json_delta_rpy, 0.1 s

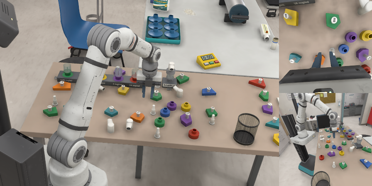R 595 -17 95, 1 0 -100, 48 -88 0, 26. Base. Camera -646 -695 1109, 70 41 -58, 54 -84 5

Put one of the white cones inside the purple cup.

{"arm": {"position": {"x": -0.8, "y": -9.5, "z": -3.1}}}
